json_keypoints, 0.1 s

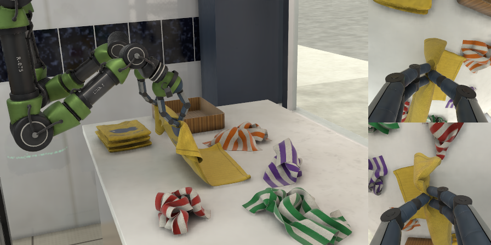R 496 -182 222, 21 0 -98, -97 14 -21, 0, tips 0 -8 145, 12 4 147, -12 4 146. L 495 86 221, 20 0 -98, 97 14 20, 0, tips 0 6 145, 12 -6 147, -12 -6 146. Base. Camera 137 -1485 644, 27 91 -30, 95 -30 -5
{"right": {"points": [471.3, -182.3, 338.9, 506.2, -183.7, 223.6, 486.8, -181.0, 219.4], "thumb": [0.0, -8.3, 144.9], "index": [11.5, 3.7, 146.8], "middle": [-11.5, 4.2, 145.8]}, "left": {"points": [470.7, 86.6, 338.9, 504.7, 87.5, 223.4, 485.3, 84.6, 219.4], "thumb": [0.0, 5.9, 145.4], "index": [11.5, -6.4, 147.4], "middle": [-11.5, -6.1, 146.5]}, "base": [0.0, 0.0, 0.000]}

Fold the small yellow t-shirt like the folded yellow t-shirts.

{"right": {"points": [465.2, -182.6, 332.5, 498.6, -184.3, 216.8, 479.0, -181.6, 212.9], "thumb": [0.0, 15.7, 131.0], "index": [11.5, -16.1, 135.9], "middle": [-11.5, -13.4, 136.9]}, "left": {"points": [465.2, 87.2, 332.6, 497.8, 87.8, 216.7, 478.1, 84.9, 212.9], "thumb": [0.0, -18.8, 130.6], "index": [11.5, 15.1, 136.3], "middle": [-11.5, 12.0, 137.3]}}
